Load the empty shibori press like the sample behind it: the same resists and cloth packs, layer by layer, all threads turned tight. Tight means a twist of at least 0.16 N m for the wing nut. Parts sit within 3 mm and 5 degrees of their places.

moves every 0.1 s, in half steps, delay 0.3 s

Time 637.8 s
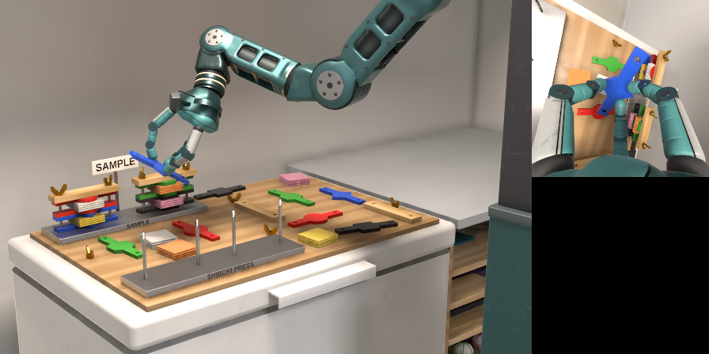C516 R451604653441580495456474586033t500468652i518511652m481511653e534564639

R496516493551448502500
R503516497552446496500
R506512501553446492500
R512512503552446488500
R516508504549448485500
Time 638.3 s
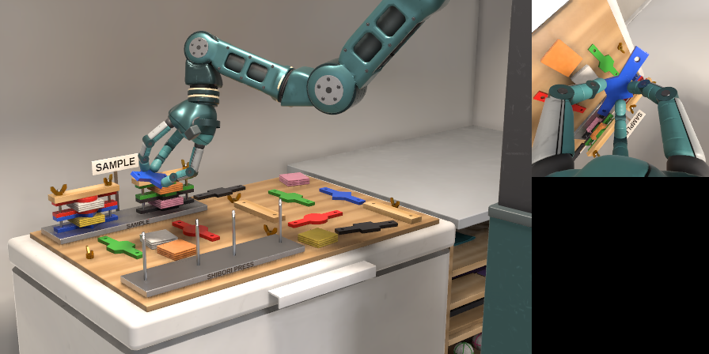C516 R448608649437578500426441533033t500468652i518511652m481511653e531565632

R518504502548448481500
R521500499544446478500
R522498493541446475500
R524496487536448471500
R525496479530448468500
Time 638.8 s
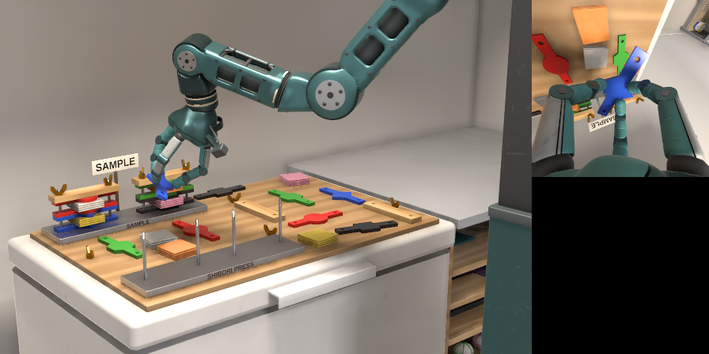C516 R452610650446584506418449474033t500468652i518511652m481511653e531566626

R523496473524446469500
R519496465521444470500
R512496460517440473500
R505498452512436474500
R503500445509434478500
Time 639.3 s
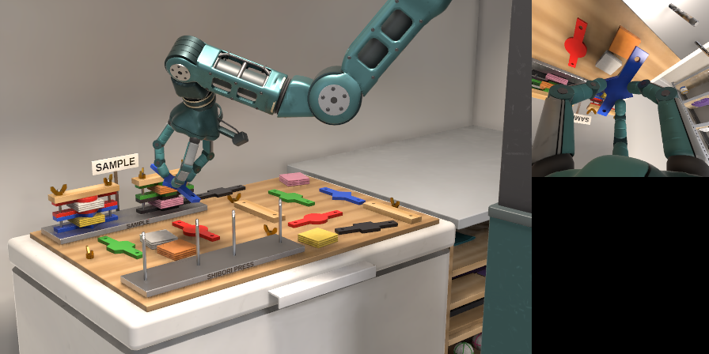C516 R458609645466594509434483426033t500468652i518511652m481511653e530566619

R500500440507432479500
R499502434503428478500
R498504432501426478500
R498504432500428482500
R497504434501432486500
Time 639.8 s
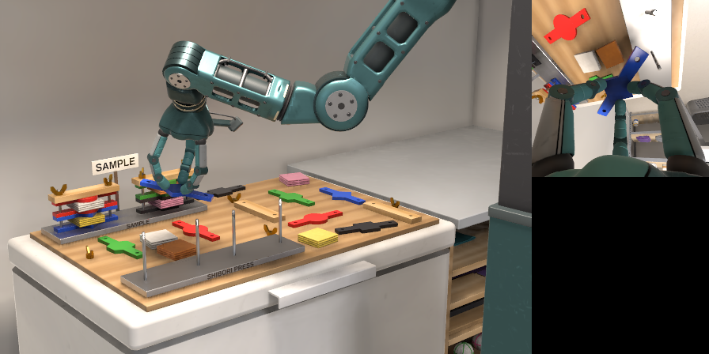C516 R460609631483598504486501401033t500468652i518511652m481511653e531568613

R497502442501440488500
R497502452500450490500
R498500467501462494500
R499502477500474498500
R499510487500486500500
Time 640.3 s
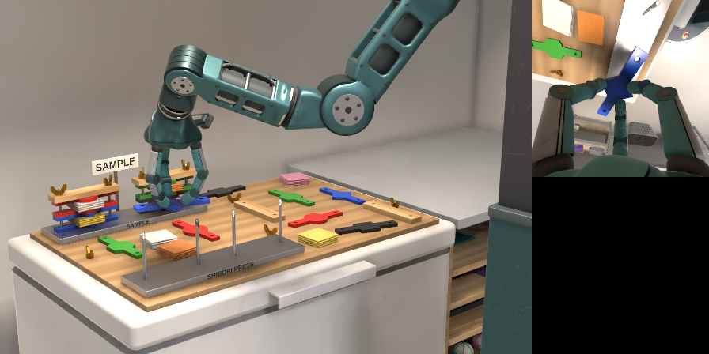C516 R459610614498600499546500411033t500468652i518511652m481511653e532568607

R499518496500494500500
R500522498
R500522500
R500516500
hold
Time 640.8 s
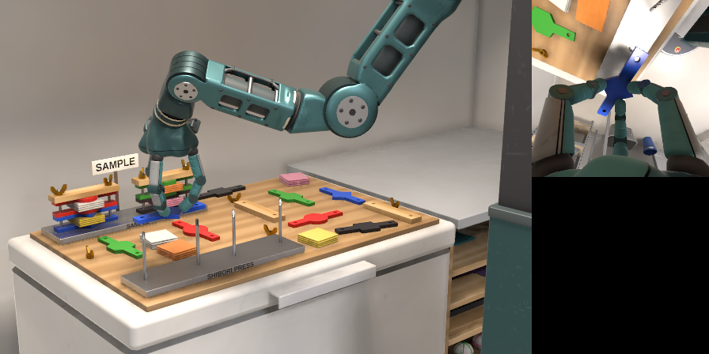C516 R459612610500600500560500420033t500468652i518511652m481511653e533569605

hold
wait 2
R500502500498500500500
R500506500
R500510502
R500512500
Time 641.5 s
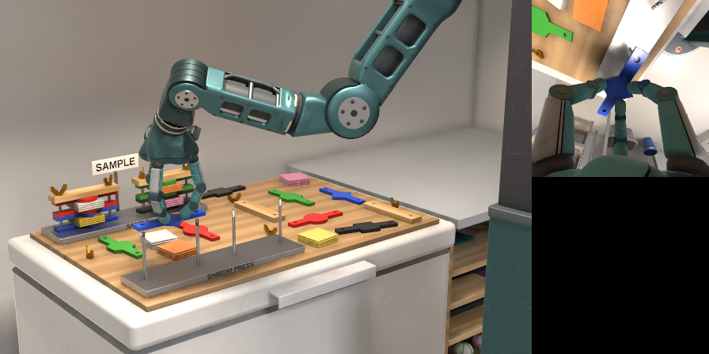C516 R459615610500600500560500420033t500468652i518511652m481511653e534569605

R500512500
R502510500
R502510500
R500512500
R500512500
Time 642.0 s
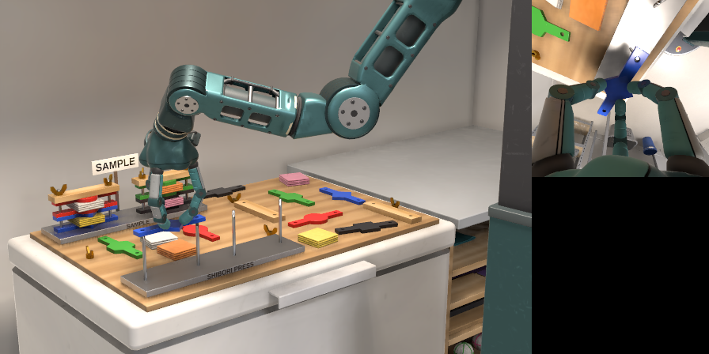C516 R459618610500600499560499420033t500468652i518511652m481511653e534569605

R500508500
hold
R500502500
hold
hold
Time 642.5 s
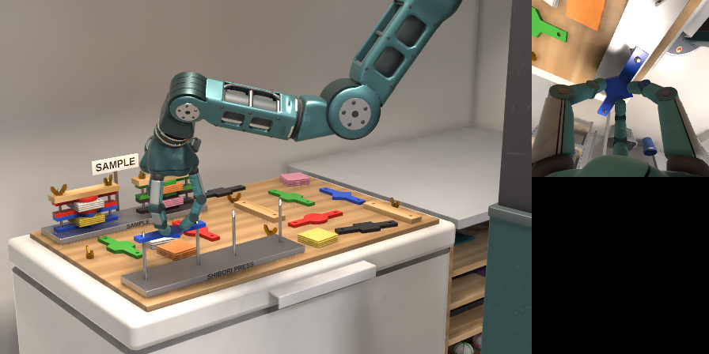C516 R459621610500600499560499420033t500468652i518511652m481511653e535570606

R500506500
R500516500
R500532500
R500542500
R500548500
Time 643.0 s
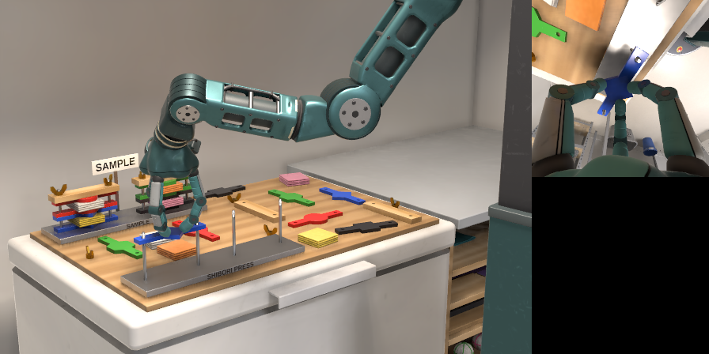C516 R459622610500600499560499420033t500467652i518510652m482510652e535570606

R500548500
R500546500
R500542500
R500530500
R500516500
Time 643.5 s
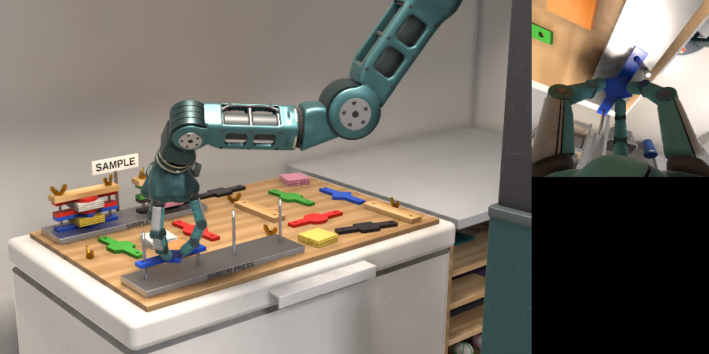C516 R459633610501600499560499420033t500467652i518510652m482510652e535570606

R500506500
hold
hold
Rt500516494i482489489m519489488
Rt500503498i499499497m502499496
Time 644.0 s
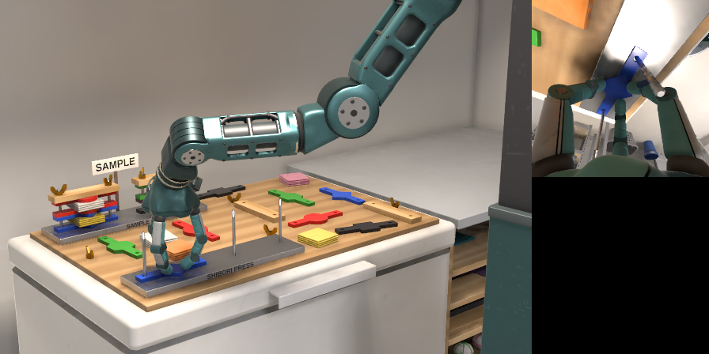C516 R459639610500600499560499420033t500467652i518510652m482510652e534569605

Rt500488500i519511500m481511500
Rt500482501i527515501m474515501
Rt500480501i526515501m473515501
Rt500489500i514508500m486508500
Rt500498500
hold
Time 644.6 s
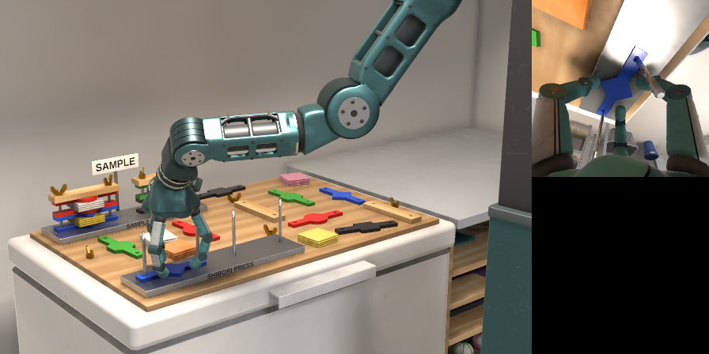C516 R459639610500600499560499420069t500454652i536521653m464520653e534569605

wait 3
R500498500
R500494500
R500492500
R500486500
R500476500
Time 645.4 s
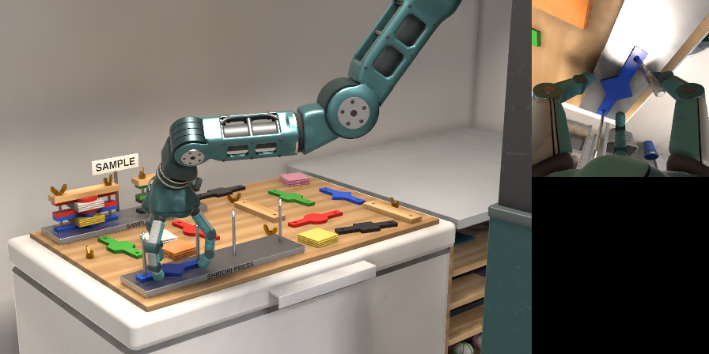C516 R459638610500600499560499420086t500449652i544525652m456526652e534569605

R503448503500502500500
R510412509500506500500
R528400521500516500500
R552412539500532498500
R577444557500548498500
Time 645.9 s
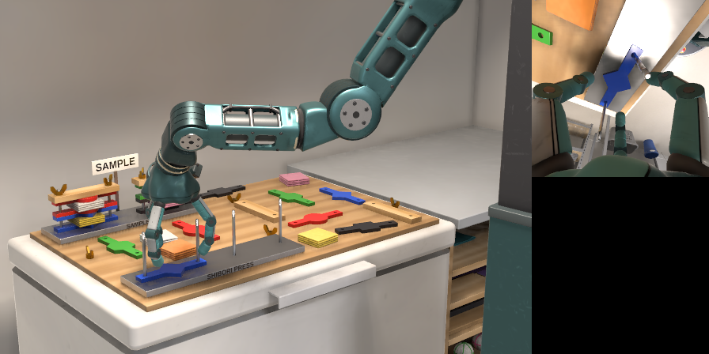C516 R460627610500600499559499419086t500449652i544525652m456526652e536570606

R594474574500562498500
R603494584500572498500
R602500590500574498500
R600502592500570500500
R601502592501566504500
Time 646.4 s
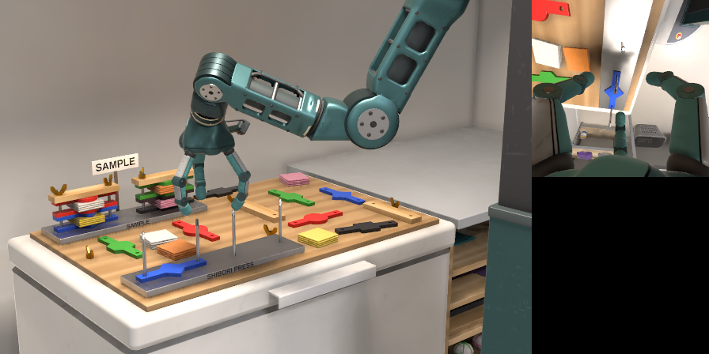C516 R477614623499600499524499403086t500449652i544526652m456526652e543575609

R608506591504562509500
R616514589505560514500
R617532577502560509500
R611560561496560499500
R583580540494552490500
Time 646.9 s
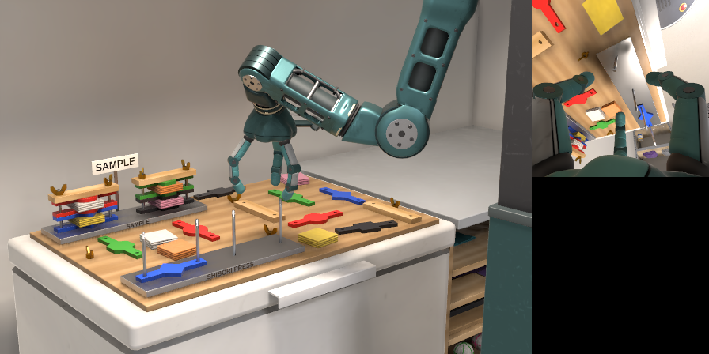C516 R507615649492600502460498408086t500449652i544526652m456526652e564581617

R548586522495538485500
R519572509497522485500
R505544503498510491500
R502520500
hold
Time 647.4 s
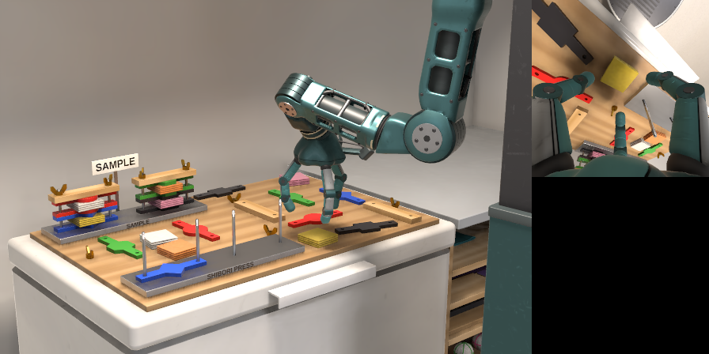C516 R525632659498600500429498430086t500449652i544526652m456526652e572583616

hold
R500500500
hold
R498504500t500505500i496497500m504497500
R498508500
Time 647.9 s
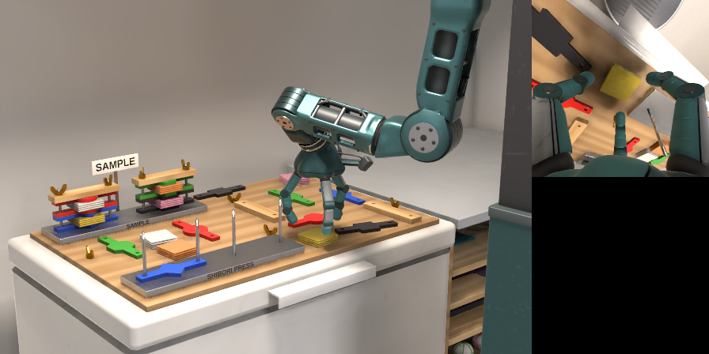C516 R526636659500600499427500432086t500449652i544526652m456526652e571583617

R500510500502502500500t500501500i499500500m501500500
R500510500t500505499i493496499m507496499
R500512500t500501500i499500500m501500500
R498512500t500505500i494496500m506496500
R498512500t500500501i501501501m499501501
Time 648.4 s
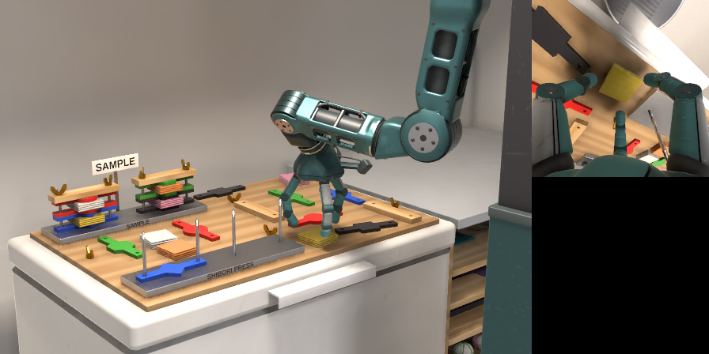C516 R525638659500600500426500432078t500453652i541523652m459524652e571583617

R500510500
R502512500t500498500
R502512500
R500512500
R498510500
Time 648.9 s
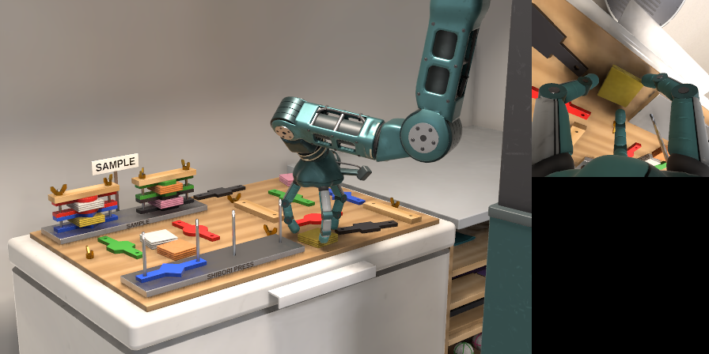C516 R525640659500600500426500432073t500455653i539522653m461522653e571583617

R500510500
hold
hold
hold
Rt500505500i496498500m504498500
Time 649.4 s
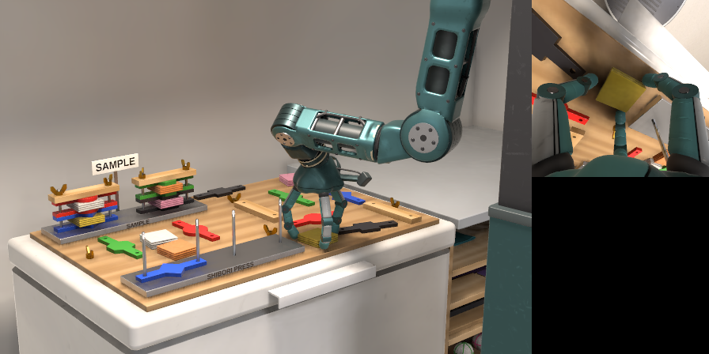C516 R525643659500600500426500432074t500454652i539523653m461523653e571583617

Rt500510500i491495500m509495500
Rt500502499i497498499m504498499
Rt500508498i488493497m512493497
Rt500514495i479488492m521488492
Rt500521494i472484489m528484489
Rt500517495i472484489m528484489
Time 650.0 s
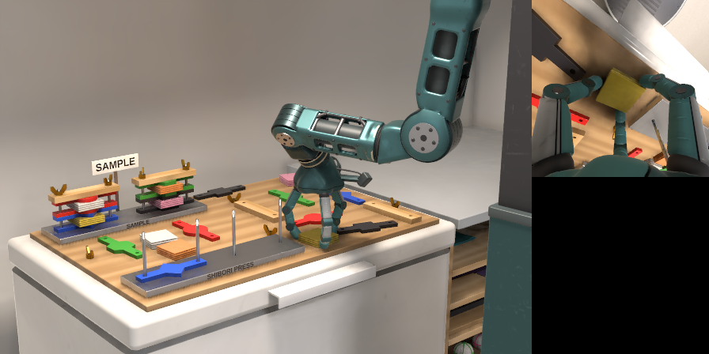C516 R525643659500600500426500432064t500460652i536521652m465520653e571583617

Rm528484489
Rt500515495
hold
R500496500
R500484500
R500464500500498500500
R499430498501494506500
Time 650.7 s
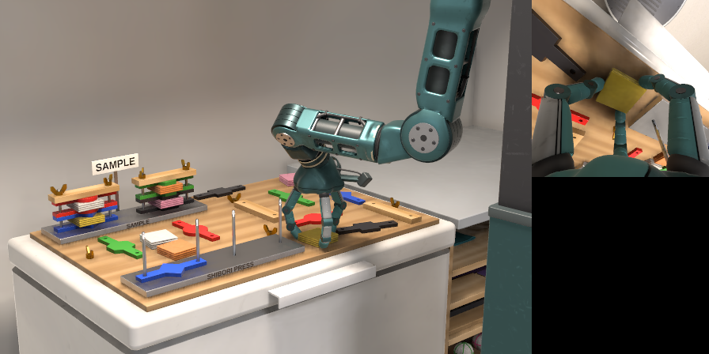C516 R525643659500600500426500432059t500465651i534520652m466520652e571583617

R495398497504486511500
R478382491510472517500
R456386479512458517500i472485489m528485489
R421416461510448509500i472485489m528485489
R390450443505442495500i472485489m528485489
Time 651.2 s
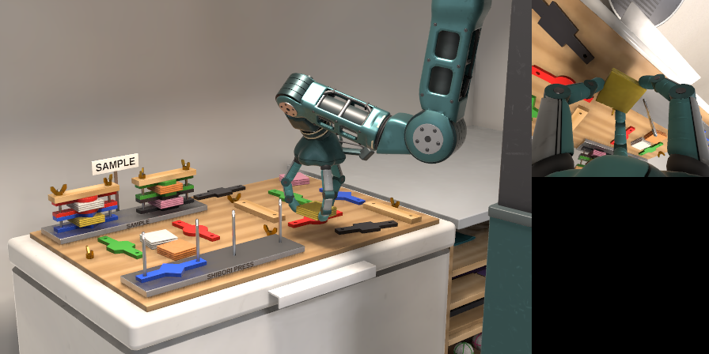C516 R523623658492600503434497425059t500465651i534520652m466520652e573583616

R378478426499444485500i472486489m528486489
R380492416496446481500i472486489m528486489
R392500411496444483500i471486489m528486489
R400500410496438489500i471486489m529486489
R403500413497432495500i471486489m529486489
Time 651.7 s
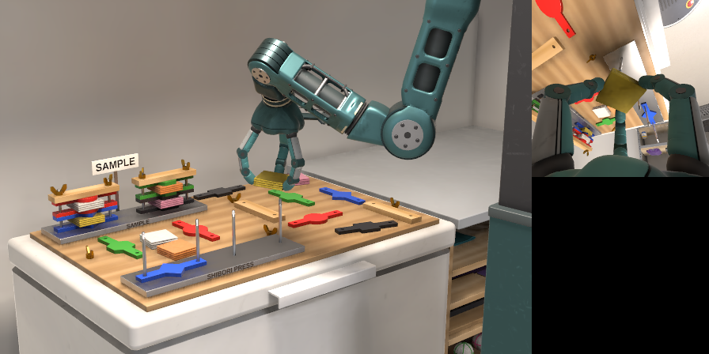C516 R497610642495600503477502403059t500465651i534520652m466520652e556580615

R401500415498430500500i471486489m529486489
R398512420498432501500i471486489m529486489
R400526427498436501500i471486489m529486489
R421554444498450501500i471486489m529486489
R445578462497466503500i471487489m529487489
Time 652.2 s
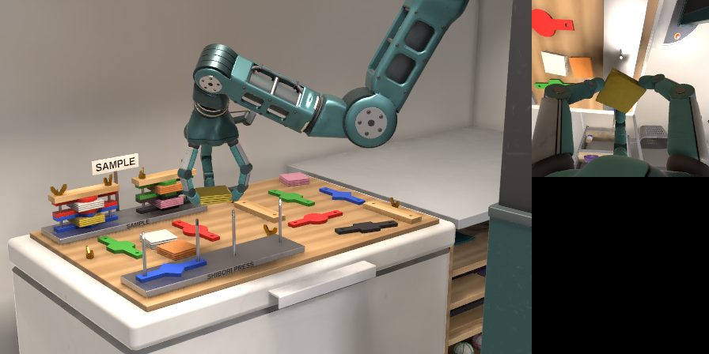C516 R471611620501600501536500407059t500465651i534520652m466520652e540573608

R474590481497482503500i471487489m529487489
R491586494499492504500i471487489m529487489
R500562500i471487489m529487489
R501534502i471487489m529487489
Ri471487489m529487489
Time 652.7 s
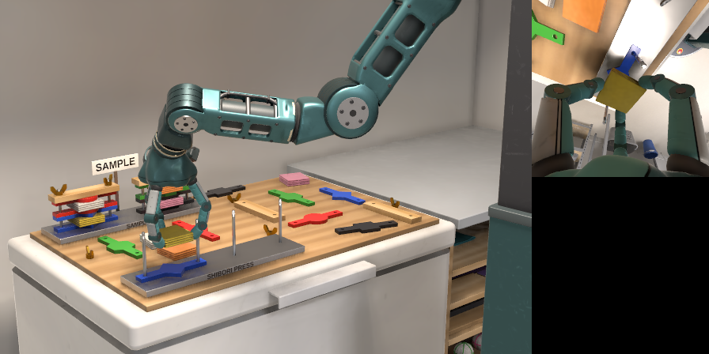C516 R458627610501600500560499420059t500465651i534520652m466520652e534569606

Ri471487489m529487489
Ri471487489m529487489
Ri471487489m529487489
R500502500i470488489m529488489
R500508500i470488489m530488489
R500514500501500502500i470488488m530488488
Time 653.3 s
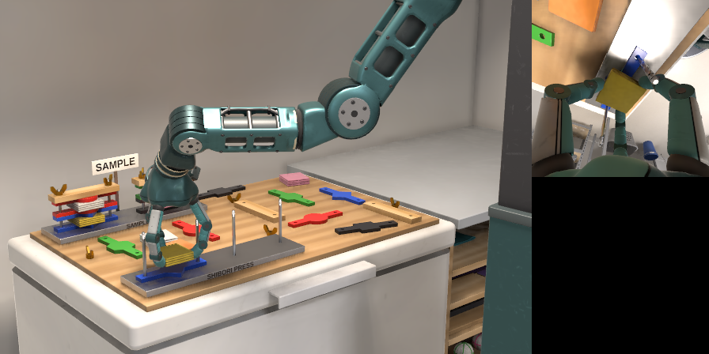C516 R458634611500600500561500421059t500465651i534520652m466520652e534569606

R502518500i470488488m530488488
R502518500i470488489m530488489
R500512500i470488489m530488489
R500506500i470488489m530488489
R500504500i470488488m530488488
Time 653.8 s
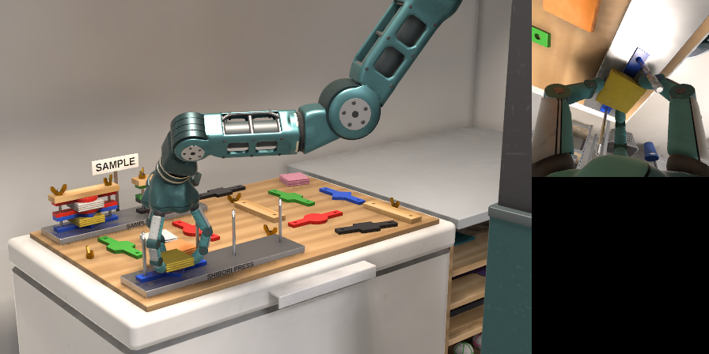C516 R459637611499600501561501421059t500465651i534520652m466520652e535570606

Ri470488488m530488488
Ri470488489m530488489
Ri470488489m530488489
Rt500511497i477490493m523490493
Rt500504499i492497498m508497498
Rt500499500i501500500m499500500
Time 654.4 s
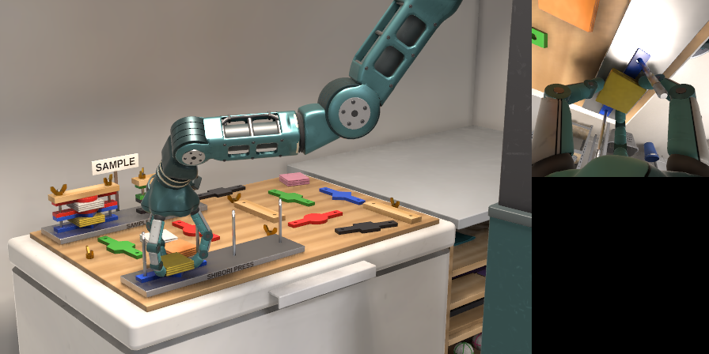C516 R458638611499600501561501420063t500464651i536521652m464521652e534569605

Rt500499500
Rt500498500i501501500m499501500
Rt500498500i501501500m499501500
Rt500493500i504503500m496503500
Rt500489501i509505500m491505500
Rt500490501i507504500m493504500
Rt500493501i504502500m496502500
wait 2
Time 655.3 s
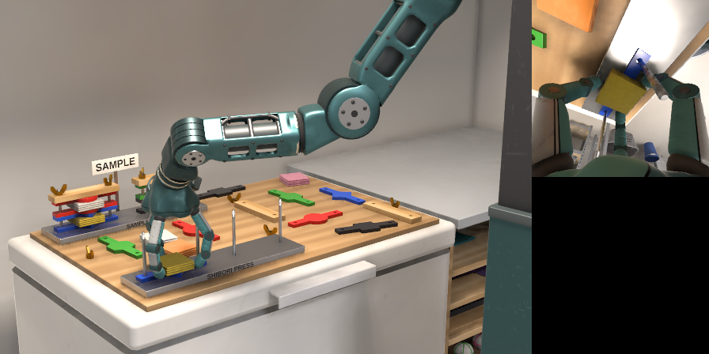C516 R459639611499600501561501420074t500457651i540523652m460523652e534569606

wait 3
R500498500
hold
R500496500
R500492500
R502482500
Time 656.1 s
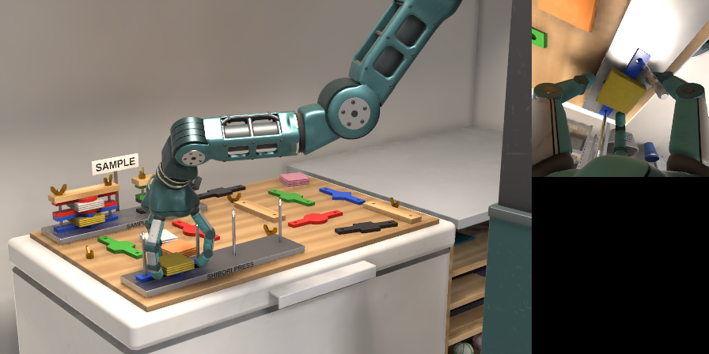C516 R458638611499600501561501420084t500450652i544525652m456525652e534569605

R501468502
R503436505500502500500
R507408512500506500500
R523404532500512500500
R540420557500520498500
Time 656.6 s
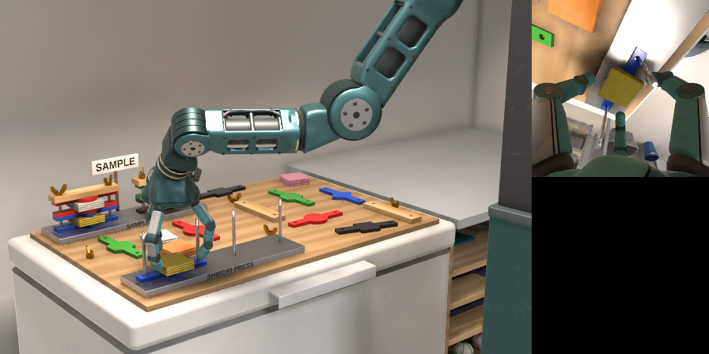C516 R459631611499600501560502420084t500450652i544525652m456525652e536570606

R558454584500530498500
R570482603500538498500
R578498611499542498500
R576500613500542500500
R569500617500542500500
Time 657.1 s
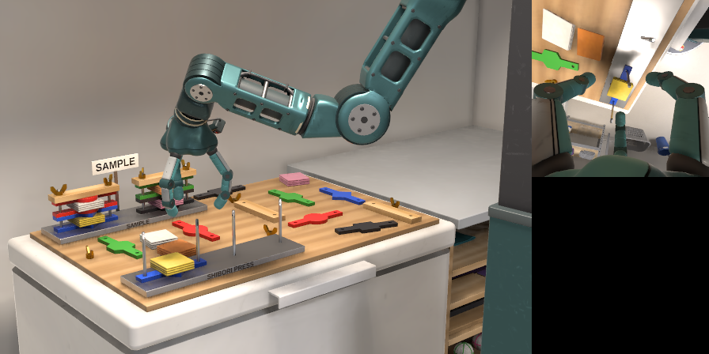C516 R470614628499600501542501409084t500450652i544525652m456525652e542574612

R560500619500542498500
R560500621500542498500
R563500622500540498500
R574500620502540500500
R581500616502542500500
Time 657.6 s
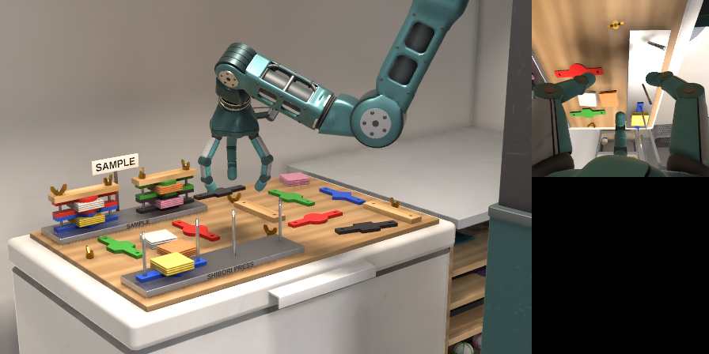C516 R488614658499600500505500400084t500450652i544525652m456525652e549577622

R590500608500542498500
R593500602500542498500
R592500598500540498500
R590500597500540498500
R584500604502542499500
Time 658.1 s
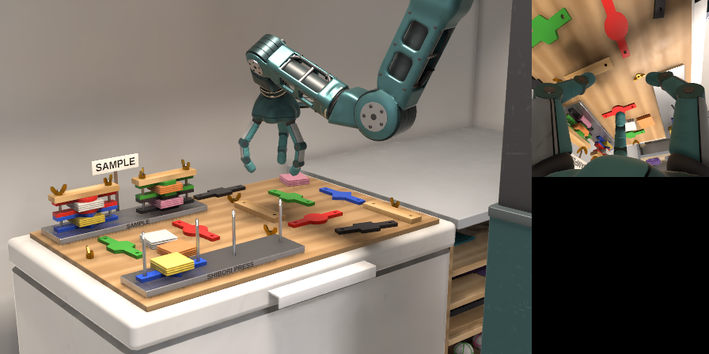C516 R507614685499600500471500404084t500450652i544525652m456525652e553576631

R579502609502542499500
R577510609500540498500
R573524606500538500500
R563550591500534500500
R549572571502526499500
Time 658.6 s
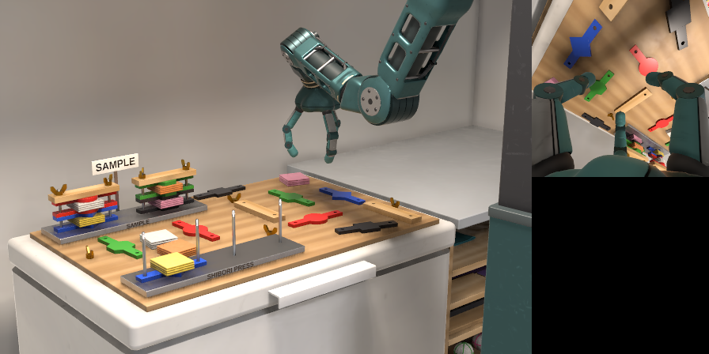C516 R530614713500600500438500422084t500450652i544525652m456525652e556573645

R529582542502516499500
R512576519502508500500
R503552505
R500528500
R498510500
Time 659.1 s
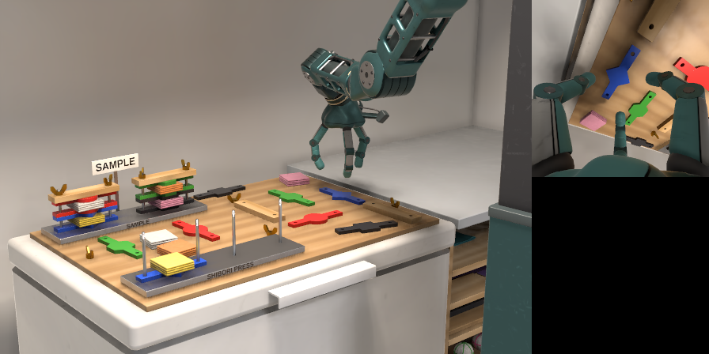C516 R543630731500600499421499439084t500450652i544525652m456525652e557564661

hold
R498500500
hold
hold
hold
hold
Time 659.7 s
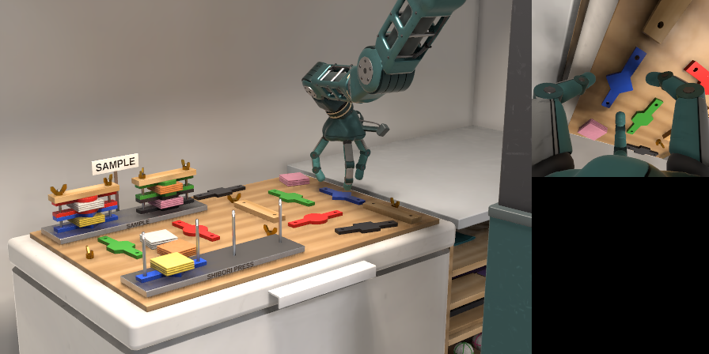C516 R543636732500600500421500439084t500450652i544525652m456525652e557562663

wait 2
Rt500502500i498499500m502499500
R500504500t500508500i493496500m507496500
R498508501500500498500
R498510501i493496499m507496499
R500512500t500501500i499500500m501500500
R500512500t500504500i496498500m504498500
R500512500t500503500
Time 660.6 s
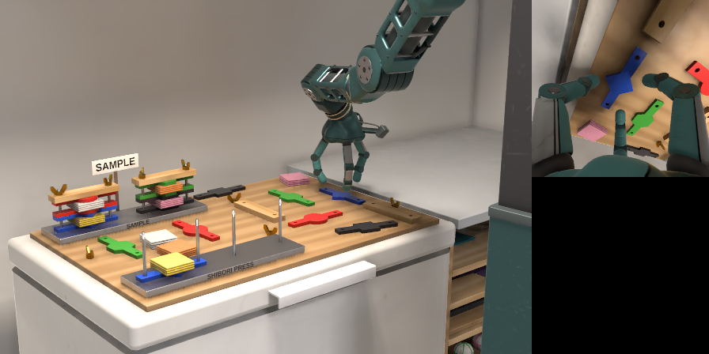C516 R543637732500600500421500439069t500457652i537522652m463522652e556561664

R500512500t500512498i486492497m515491497
R500512500t500502500i498499500m502499500
R500510500i501501501m499501501
R500512500t500496501
R500512502
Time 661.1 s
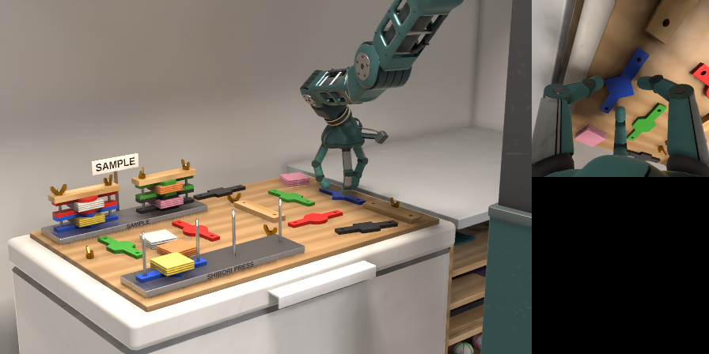C516 R543640732500600500421500439052t500465651i529517651m471517651e556560665

R500512500
hold
hold
hold
R500500500500498500500t500505500i496498500m505497500
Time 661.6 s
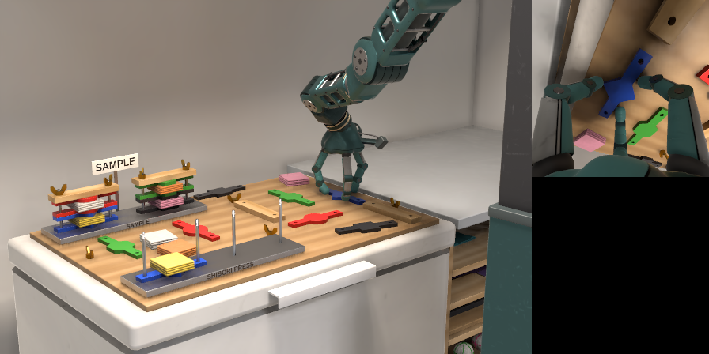C516 R543643732500600500421500439059t500462652i533519652m467519653e555558667

hold
Ri496498500
Rt500499500i496498500m505497500
Rt500499500i496498500
R500500498i496498500m505497500
Ri496497500m505497500
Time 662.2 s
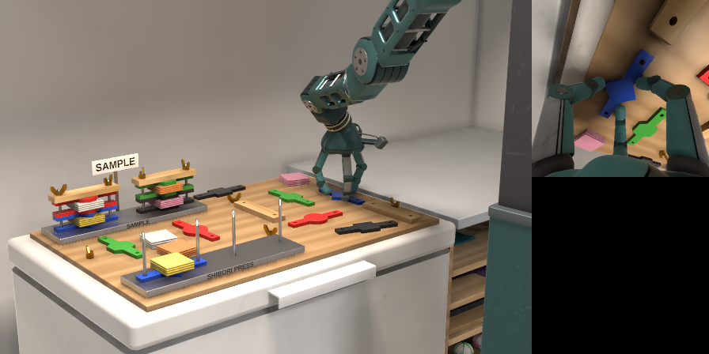C516 R543643732500600500421500438052t500465653i530517652m471517653e555558667

Ri496497500m506497500
R502500500i495497500m506496499
Ri495497500m507496499
R502500500i495497500m507496499
R500500500i494497499m502499499
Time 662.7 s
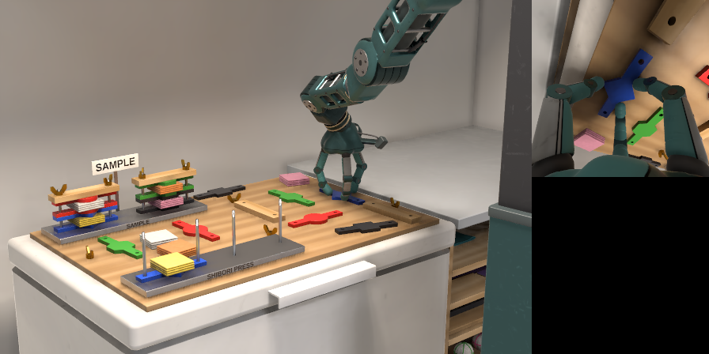C516 R543643732500600500421500438046t500463653i525515653m476514653e555559666

R500500500i494497499
Ri494497499
Rt500502499i498499499m503499499
Rt500507498i492495496m509495497
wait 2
Rt500504499i493496497m507496497
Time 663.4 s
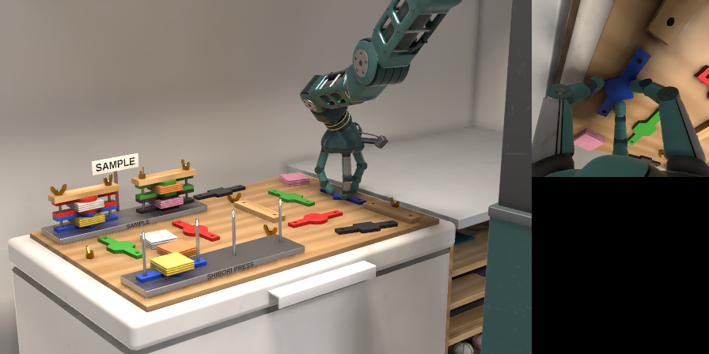C516 R543642732500600500421500438039t500464652i521512653m479512652e555559666

Ri492495496m508495496
Rt500505499i491495496m509495496
Rt500506498i490494495m510494495
Rt500507498i489493495m511494495
Rt500508498i487493494m512493494
Rt500509497i486492493m513492493
Rt500510497i485492493m514492493
Rt500511497i484491492m516491492
hold
Rt500513496i482490490m518490490
hold
Rt500514495i480489489m520489489
Rt500515494i479488488m521488488
hold
Rt500517493i477487486m522487486
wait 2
R497488495500498500500
R493472488500496500500
R482448473500490500500
R473430459500486500500
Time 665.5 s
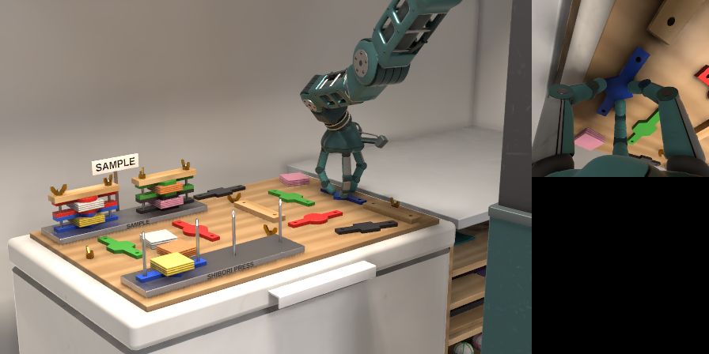C516 R543642732500600500421500438034t500468651i519511652m482511652e555559666

R463420446500480500500
R448410426500472502500
R434406406498466500500
R427426392498460500500
R422456389498458500500
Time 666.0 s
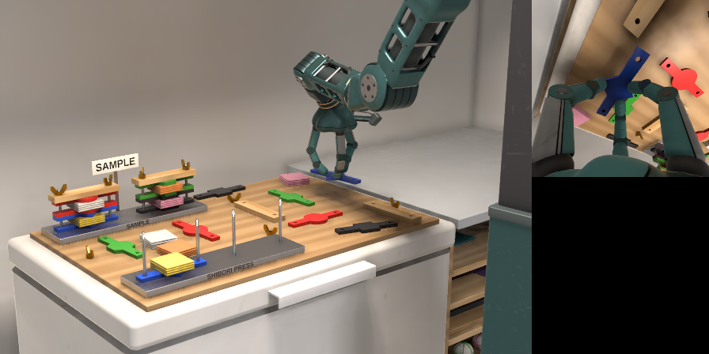C516 R535623720500600501432501427034t500468651i519511652m482511652e557571650

R414482393498458500500
R409494400498458500500
R406500402498458500500
R405502399498458501500
R409502392498458501500
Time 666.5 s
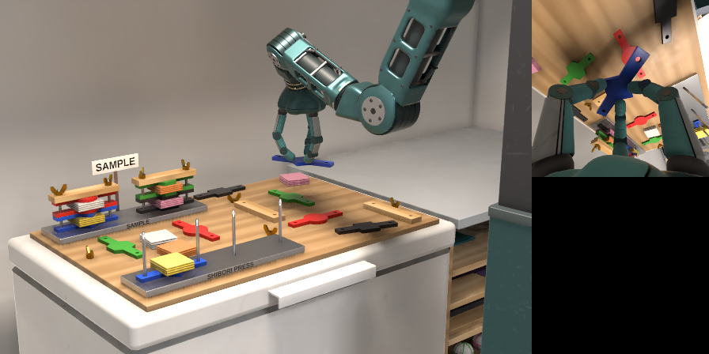C516 R516612695500600501459501409034t500468651i519511652m482511652e555576637

R414500387500458502500
R423500381500458502500
R431500377498458500500
R439500377498458500500
R443498377498458501500
